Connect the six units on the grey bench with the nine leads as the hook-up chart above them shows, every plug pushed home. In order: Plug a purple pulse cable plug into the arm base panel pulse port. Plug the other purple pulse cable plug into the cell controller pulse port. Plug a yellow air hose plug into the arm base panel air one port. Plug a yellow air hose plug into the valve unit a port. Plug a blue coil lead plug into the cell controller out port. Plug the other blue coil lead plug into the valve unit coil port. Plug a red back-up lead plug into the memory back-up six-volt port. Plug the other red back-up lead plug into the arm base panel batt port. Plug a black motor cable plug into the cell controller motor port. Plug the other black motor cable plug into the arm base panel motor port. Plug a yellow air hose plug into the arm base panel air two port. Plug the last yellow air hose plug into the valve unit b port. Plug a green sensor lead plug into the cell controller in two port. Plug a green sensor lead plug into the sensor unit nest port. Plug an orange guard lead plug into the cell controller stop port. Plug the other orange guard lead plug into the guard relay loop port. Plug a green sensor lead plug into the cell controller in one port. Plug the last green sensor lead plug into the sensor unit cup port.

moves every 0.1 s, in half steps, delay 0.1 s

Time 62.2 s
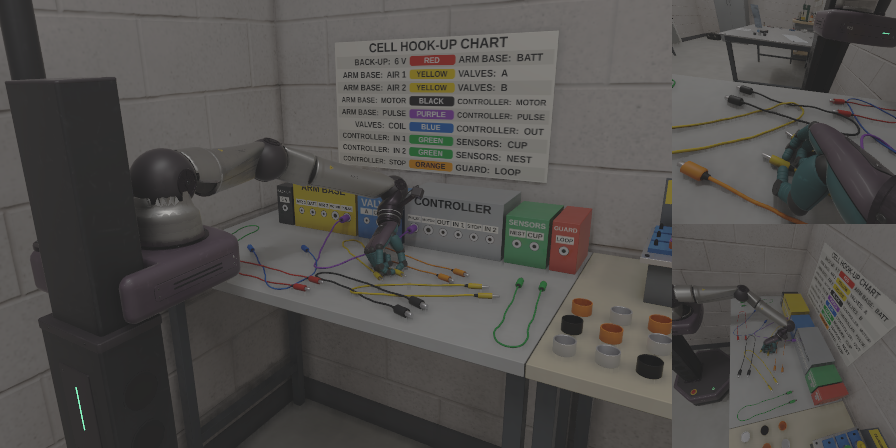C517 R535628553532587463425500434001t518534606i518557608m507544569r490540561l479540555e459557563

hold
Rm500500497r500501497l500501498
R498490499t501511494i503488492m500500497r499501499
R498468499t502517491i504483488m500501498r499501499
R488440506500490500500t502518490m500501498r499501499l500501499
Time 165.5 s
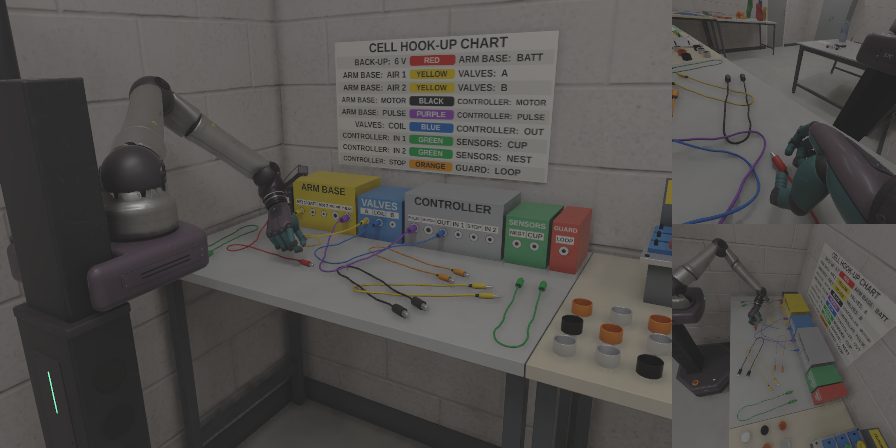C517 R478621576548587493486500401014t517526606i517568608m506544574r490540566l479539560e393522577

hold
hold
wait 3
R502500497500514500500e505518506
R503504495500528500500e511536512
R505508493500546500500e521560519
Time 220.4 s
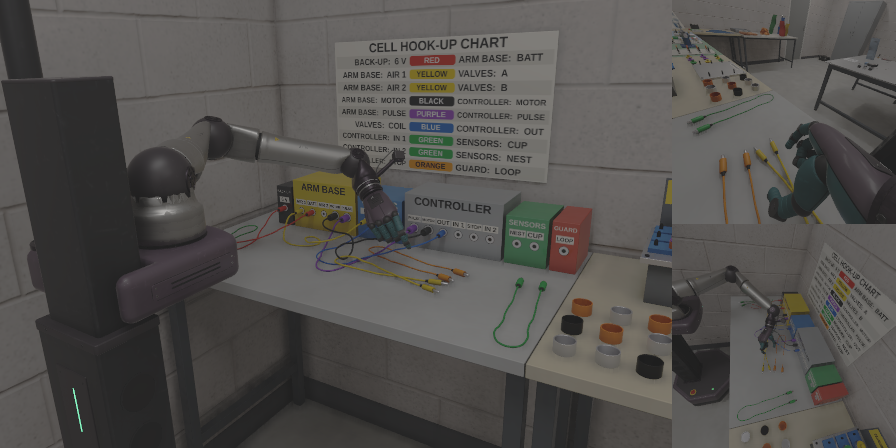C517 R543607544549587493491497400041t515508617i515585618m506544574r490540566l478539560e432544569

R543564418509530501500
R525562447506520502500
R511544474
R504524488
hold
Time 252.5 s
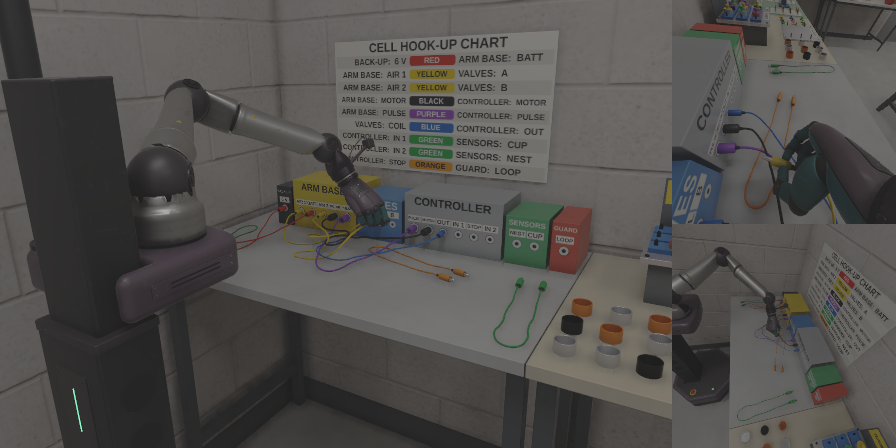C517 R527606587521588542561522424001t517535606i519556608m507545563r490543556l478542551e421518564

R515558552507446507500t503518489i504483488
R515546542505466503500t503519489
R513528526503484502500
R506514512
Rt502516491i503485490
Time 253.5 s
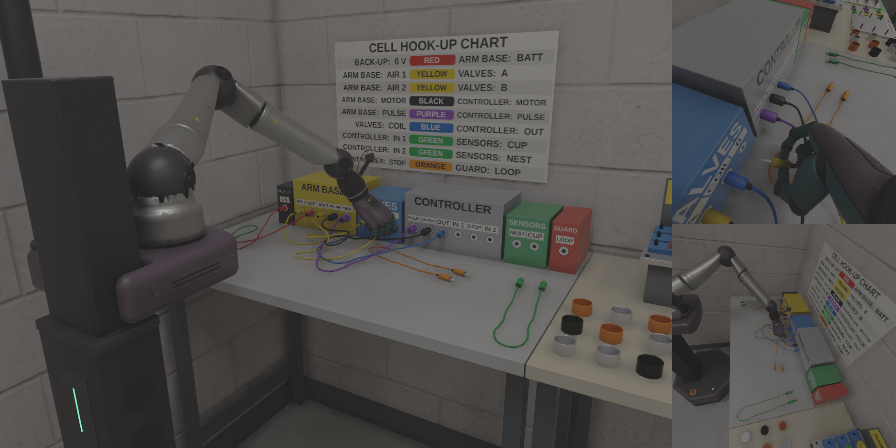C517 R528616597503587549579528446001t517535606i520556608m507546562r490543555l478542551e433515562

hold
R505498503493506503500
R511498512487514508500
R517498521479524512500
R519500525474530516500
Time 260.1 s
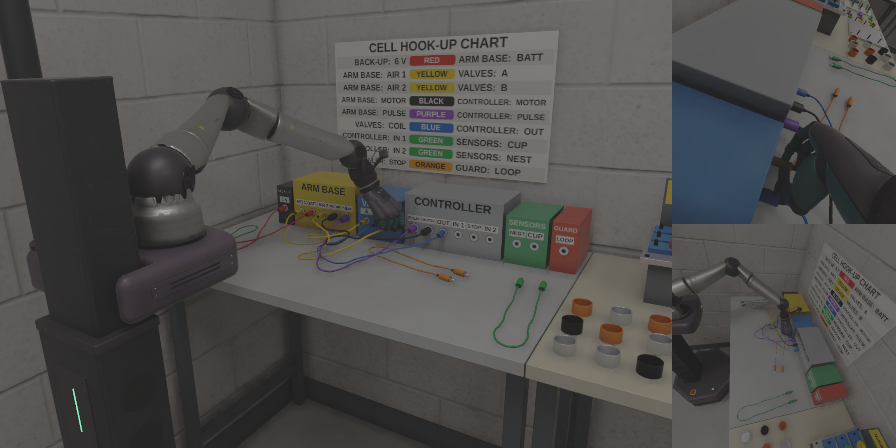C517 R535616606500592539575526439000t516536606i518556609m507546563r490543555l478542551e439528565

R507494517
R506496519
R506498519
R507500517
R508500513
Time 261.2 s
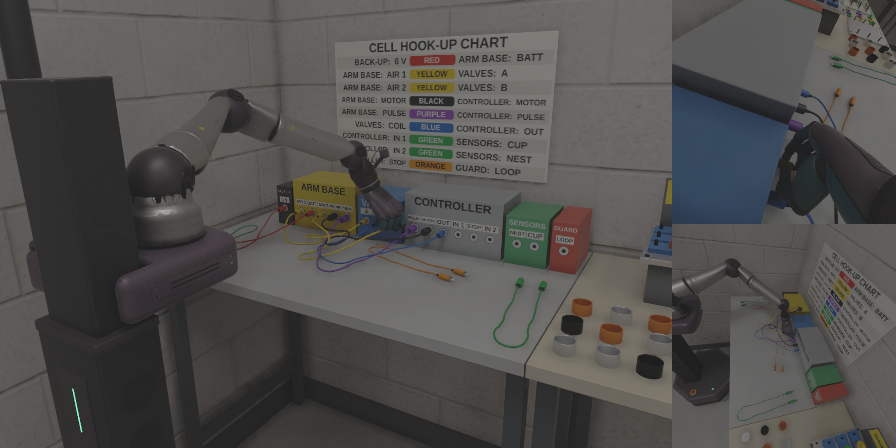C517 R536616608504590544575527439000t515536606i518556609m507546563r490543555l478542551e437527565

hold
R499498497
hold
hold
Rt503517490i504483488
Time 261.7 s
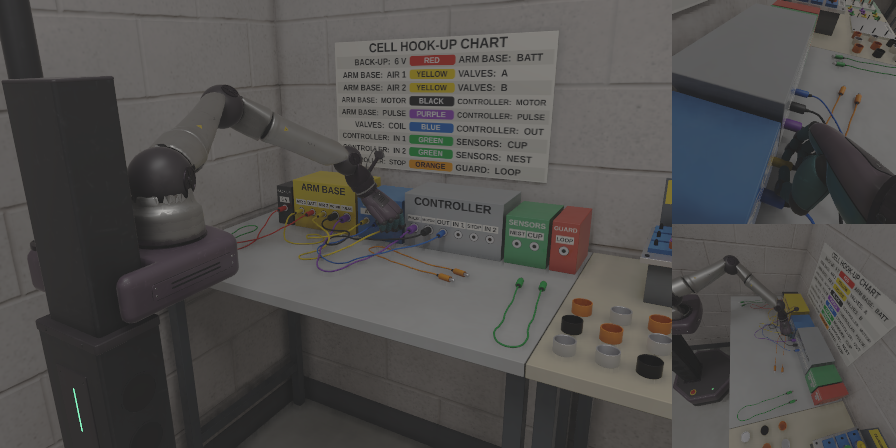C517 R536616607508587549577526441000t516536606i518556609m507546563r490543555l478542551e436526565

R499496497t501506497i501493497
R498496496t500499500i500501500
R499492494t500496501i500503500
R498476489t500495501i500505499
R500456478t501499500i500503499m500499503r500499502l500499501e487474494
R511442449499498497500t500495500i499507499m500499505e495456487
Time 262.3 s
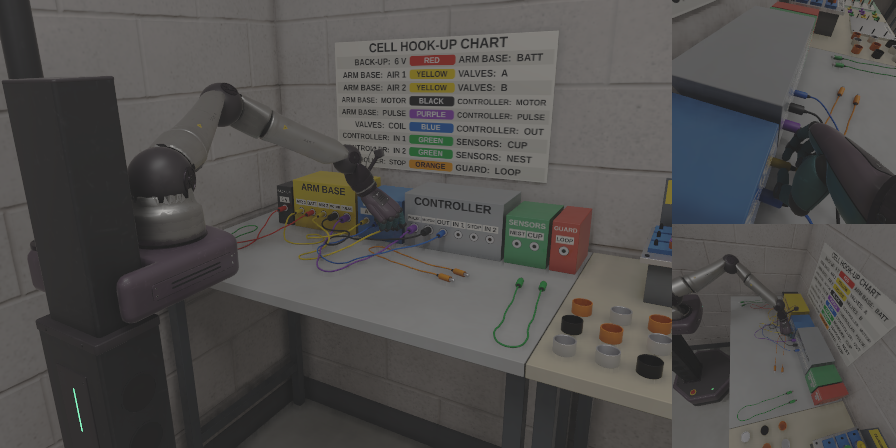C517 R536613606508587549577526442007t516531607i518560608m507545563r490543556l478542551e435523565

R527442419497498493500t501498499i499505499m500500506r500498506l501497503e505444479
R547450394496496492500m500500506r500499504l501499504e525438471
R563460381495496489500m500499505r500498504
R581474381495494489500t501500500m499499504r500499505l500500502
R591484383497494491500m499499503l500500503
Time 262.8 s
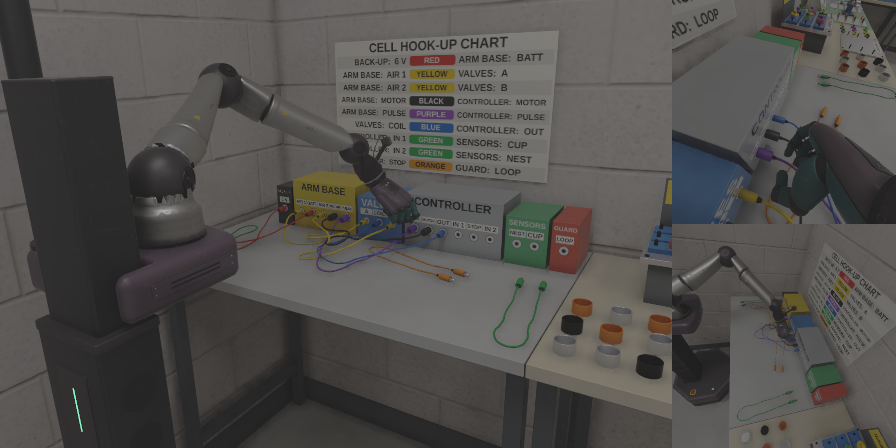C517 R545604588511588547579521443011t517529606i517565608m507544572r490540562l478540555e440512559

R598492388497494491500i500499500r500501503
R602496388497496491500r500500502l500500502
R603496391495496489500l500500502
R604496392495496489500
R604496392495494489500
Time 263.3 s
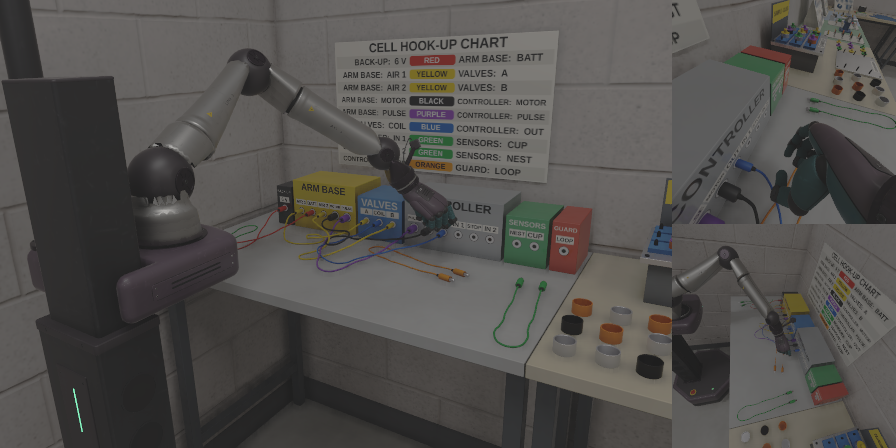C517 R565603567515588545583514445010t517529606i517565608m506543574r490540566l478540559e459506549

R605498391498494489500l501499501
R603502391498494489500
R603506391498496489500
R599522393496496488500
R594540397496496488500
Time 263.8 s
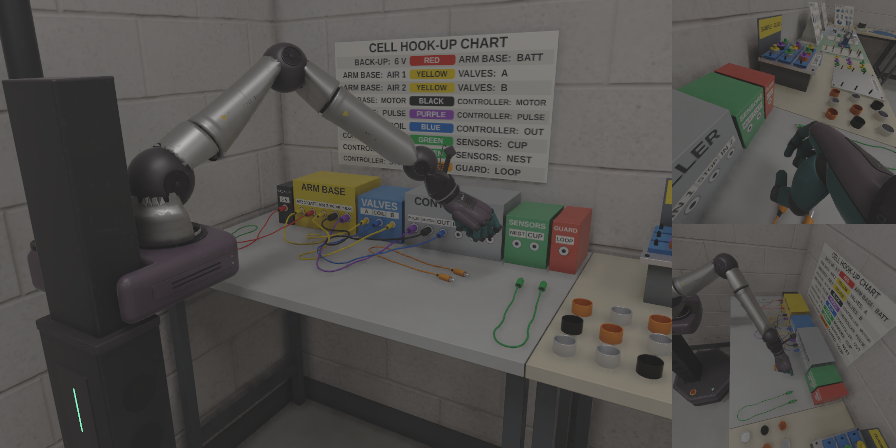C517 R586604546519588544585507448010t517529606i517565608m506543574r490540566l479539560e479506533

R582564403496494488500
R568578416497496491500
R548580438498496492500
R529572462
R513548482
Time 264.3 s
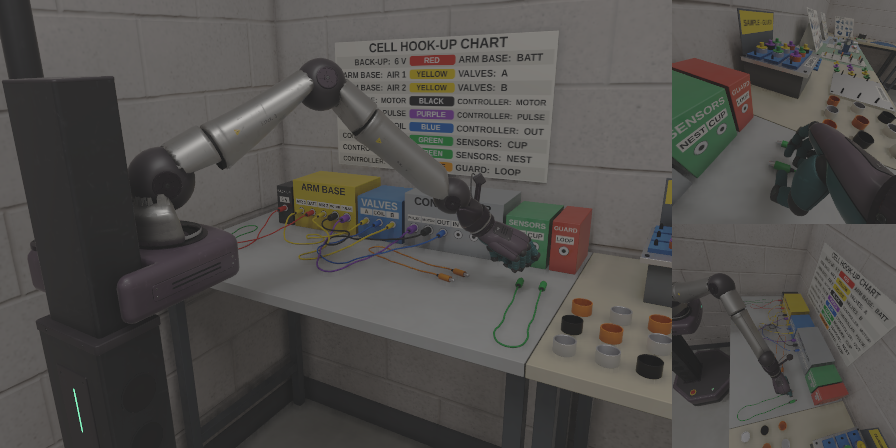C517 R599618531523588542587501451010t517529606i517565608m506543574r490540566l479539560e496515516

hold
hold
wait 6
R496498499
hold
hold
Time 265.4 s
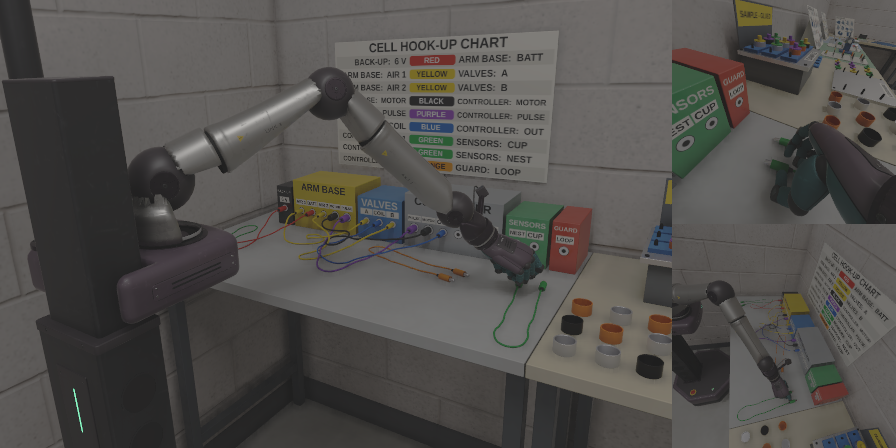C517 R600622530524587543587500451010t517529606i517565608m506543574r490540566l479539560e498517514

R497498501
hold
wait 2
R501512498500498500500
R507526497500494500500t500505500i501495500
R507536497
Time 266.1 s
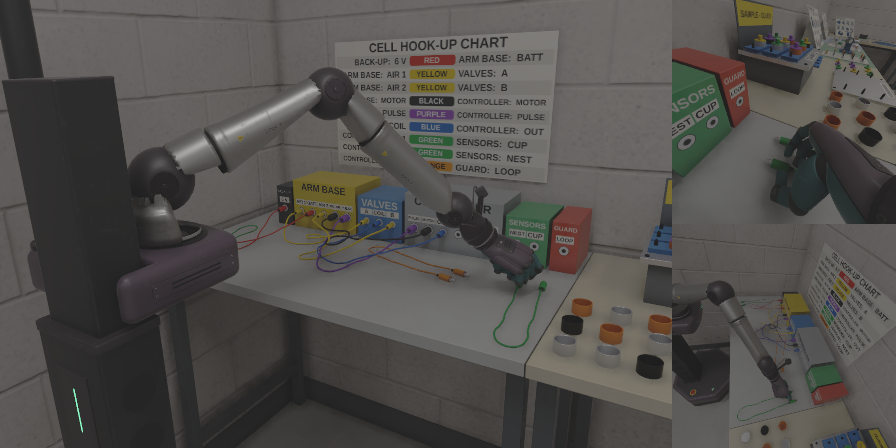C517 R600623530523587543588500452009t517529606i518564608m506543574r490540566l479539560e499518514

R504536498i500495500
Rt500502500i500495500
R498512499i499500500
Rt500499500i500499500
Rt500500499i500497499r500501499l500500499
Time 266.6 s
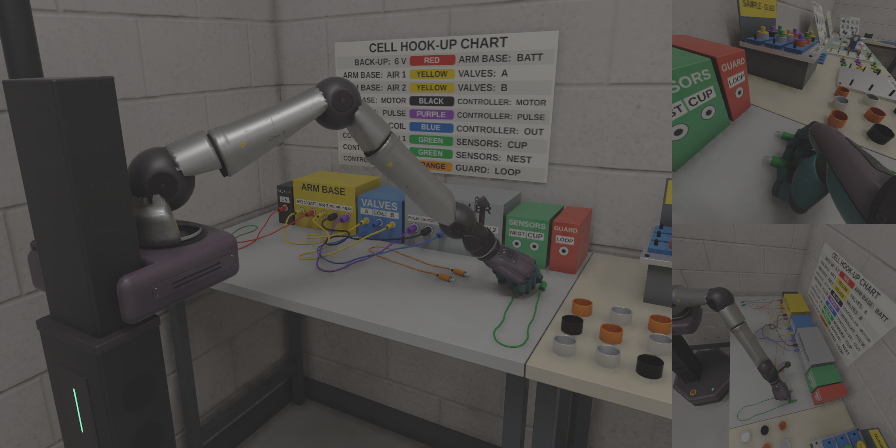C517 R601628530522587543589500454003t518534606i518560608m506543574r490540566l479539560e501522511

R498502499t500503498i501494497m500500497r500500497l500500498
Rt501506497i502492496l500500497
Rt500503498i501496498m501500497r500500497
Rt500503499i500497499m501500497r500500497l501501497
Rm500500497r500500497
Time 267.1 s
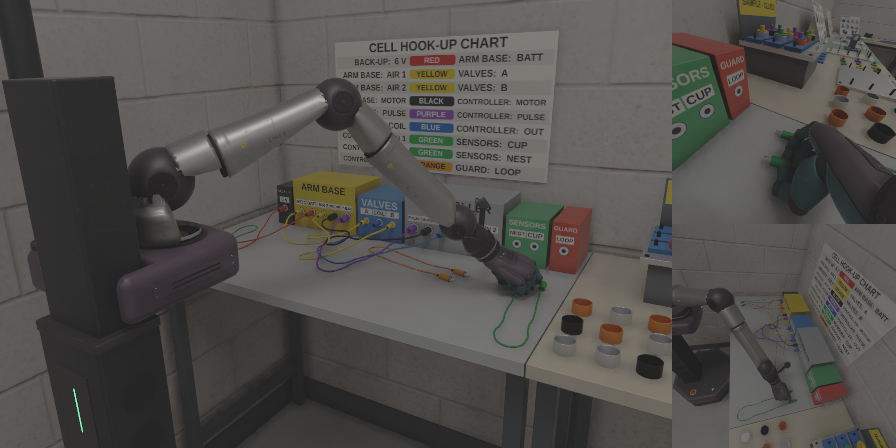C517 R601628530522587543589500454002t518534605i519558607m507543570r491540562l479539556e501522511

Rm500500497r500500497l500501498
Rt500502499m500500497l500500498
hold
R497486501t500504498i501494497m500501498r499501499l500501499
R497466501t501507497i502491496r499501499l500501499
R491438506m500501498r500501498l500501499
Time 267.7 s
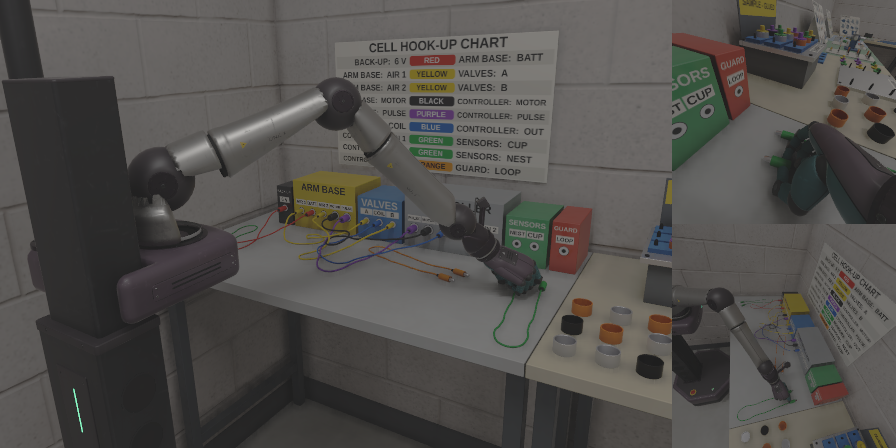C517 R601627530522587543589500454002t518534606i518558608m507544565r490540559l479541553e501521511

R479416512500502500500t501508497m500501498r500501498l500501498
R463402525i501491495
R447396538500504500500r500501499
R431404550497506501500m500500499r500501499
R413422562t501511495i502489494
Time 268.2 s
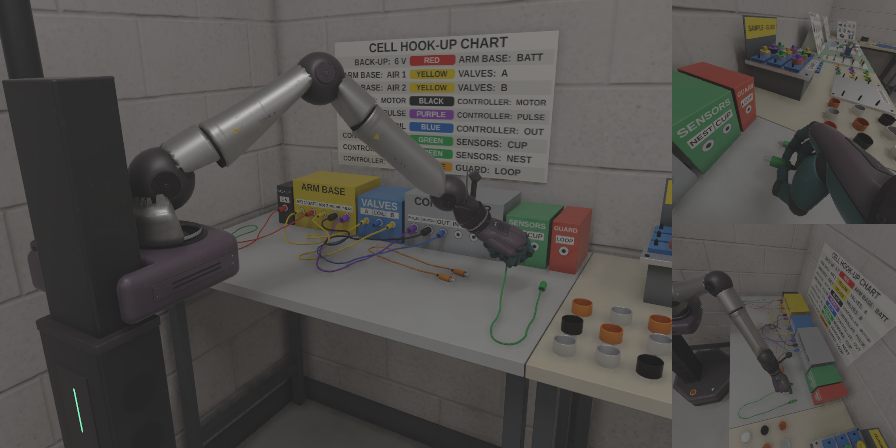C517 R594610535523587543588500452003t518534606i518558608m507545563r490542557l478542551e490507520

R399448571497506501500t501512494i502487493r499501499
R392470578499506502500t502514492i503486491
R387488582499508502500t502516491i502484489
R387494582t503518489i497483488
R384498583500506500500t503519489i501482487
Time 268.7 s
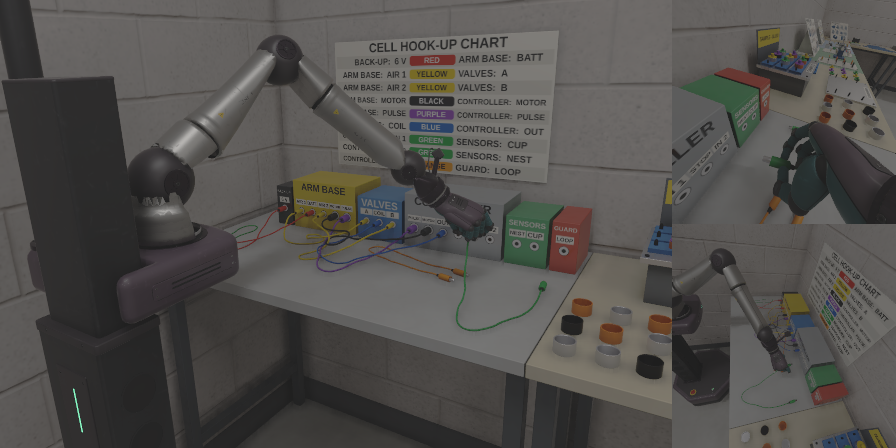C517 R573603550524588541586500448002t517534606i519557608m507545563r490542556l478542551e468502540

R387498582500506500500
R388498580499506502500
R391494580497506501500
R402492571
R421490557498504499500
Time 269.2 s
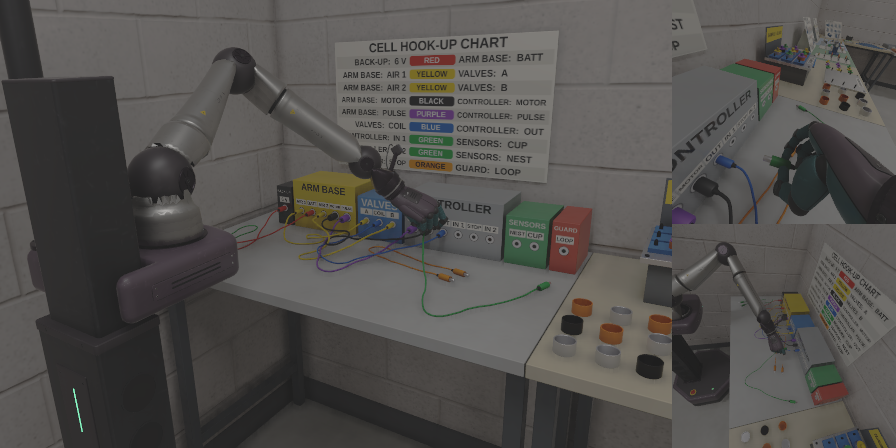C517 R552603566526588539583500445002t517534606i519557608m507545563r490542556l478542551e441508557

R447492538
R471496521t503514492i502485490r500501499l500500499
R487498508t503510495i501489493m500501499
Rt503508497i501491495m500500499
hold
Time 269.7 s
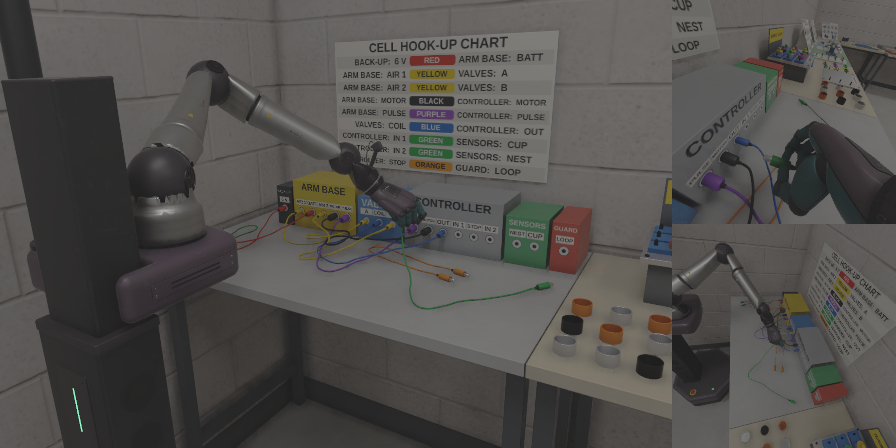C517 R545602571527588538583499444002t518534606i518557608m507546562r490543555l478542550e431512561

hold
hold
hold
R502500497
hold
hold
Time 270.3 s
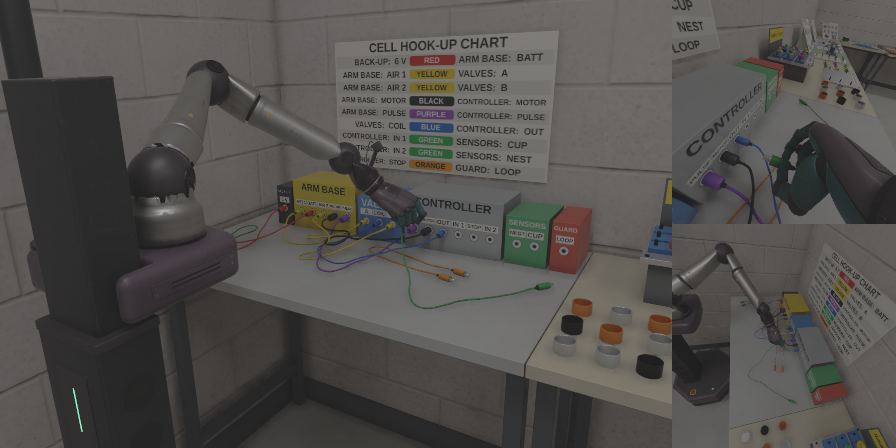C517 R545602571526588538583500444002t518534606i519557608m507545562r490543555l478542550e431512561

R501500496
hold
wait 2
B500496500
B500486500
B501470500
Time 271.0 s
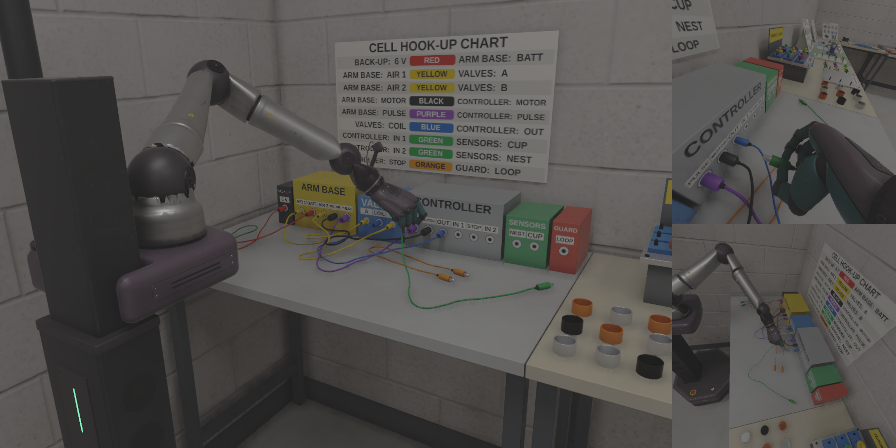C517 R546602570527588538583499444002t518534606i519557608m507545562r490543555l478542550e433512560

B501455500
B501444500
R502500497502500501500 B501440500
R498498499 B502441500
B502448500
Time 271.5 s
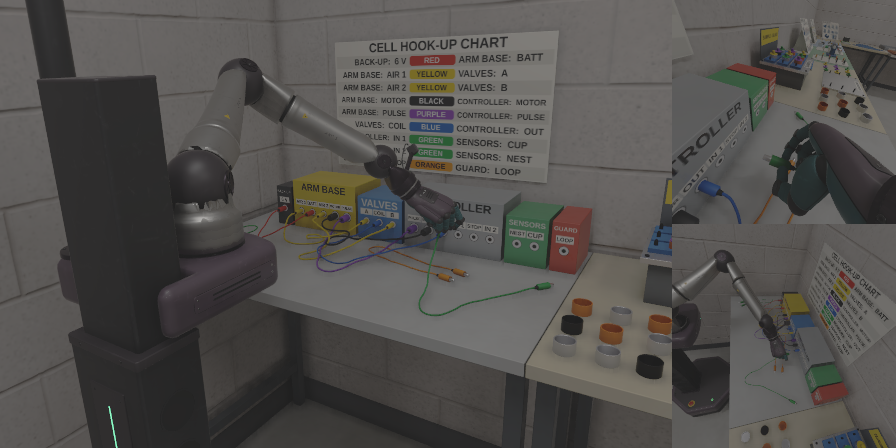C517 R570602555526588539583500444002t518534606i519557608m507545562r490543555l478542550e456512545

B501459500
B500474499
B500489499
hold
hold
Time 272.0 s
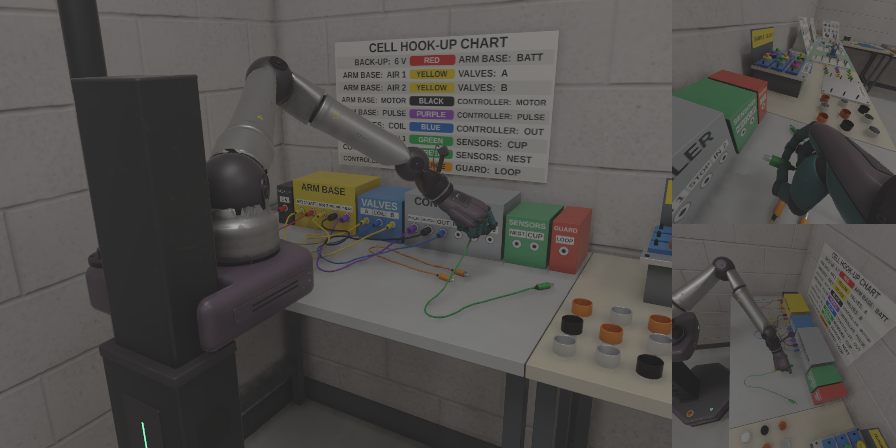C517 R580602548526588539583500444002t518534606i519557608m507545562r490543555l478542550e467512538

hold
hold
hold
hold
hold
R508518510
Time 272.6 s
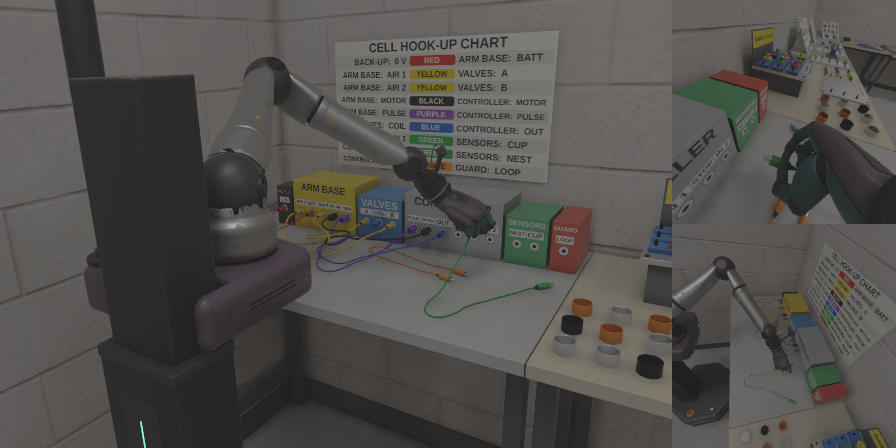C517 R580602548526588539583500444002t518534606i519557608m507545562r490543555l478542550e466512538

R518538523
R529562539
R536572547
R535566548
R529550542500500500500t502509496i501490494m500500501
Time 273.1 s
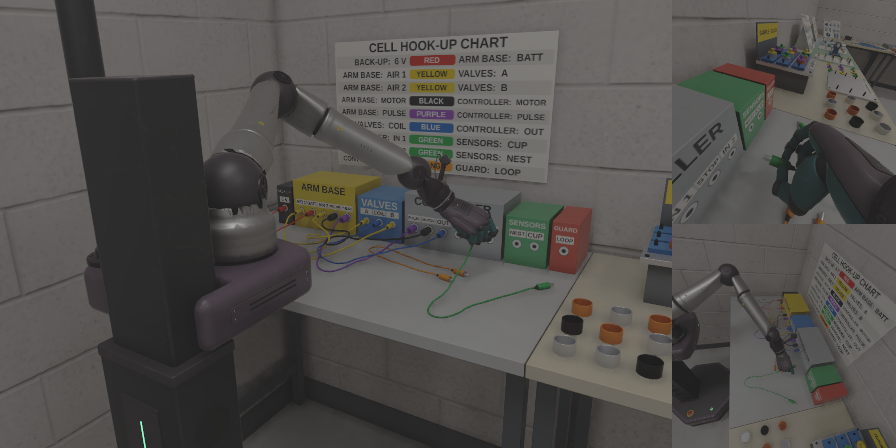C517 R584611555526588539583500444002t518534606i519557608m507545562r490543555l478542550e470524543

R521528526t502508496i501491494
R510512514
hold
Rt502508497
hold
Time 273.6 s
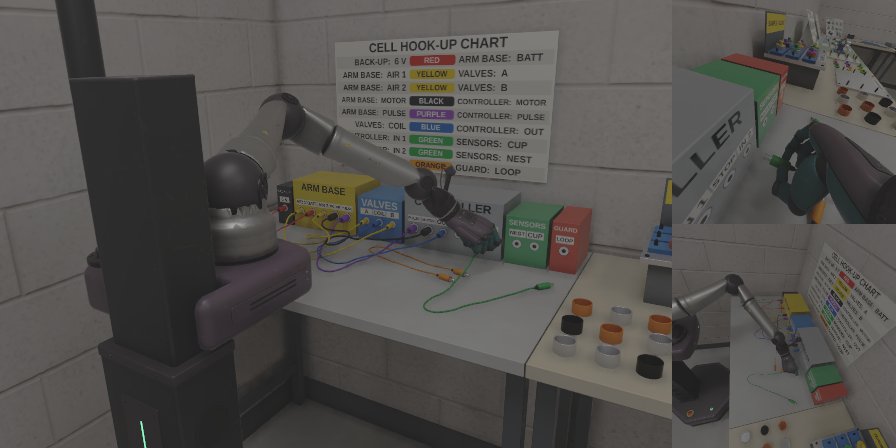C517 R587616559526589538583500444002t518534606i518557608m507545563r490543555l478542550e472530544

hold
hold
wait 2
R509498508494500505500
R516498519486500510500
R522496525482500512500
